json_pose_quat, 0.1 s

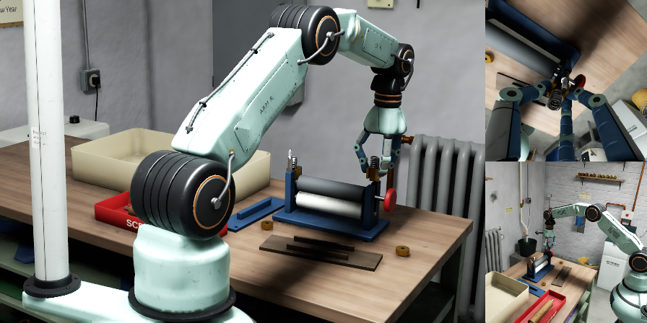R 617 -160 159, -2 3 -100, -10 -99 -3, 15, tips 0 -34 147, 5 4 146, -6 4 146. Base. Camera -835 -469 638, 87 39 -30, 41 -91 0
{"arm": {"position": [0.617, -0.160, 0.159], "rotation": [0.015, -0.998, 0.052, 0.012], "gripper": 0.015, "thumb": [0.000, -0.034, 0.147], "index": [0.005, 0.004, 0.146], "middle": [-0.006, 0.004, 0.146]}, "base": [0.000, 0.000, 0.000]}

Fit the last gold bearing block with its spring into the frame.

{"arm": {"position": [0.617, -0.160, 0.154], "rotation": [0.015, -0.999, 0.049, 0.015], "thumb": [0.000, -0.015, 0.140], "index": [-0.014, -0.008, 0.131], "middle": [0.014, -0.008, 0.131]}}
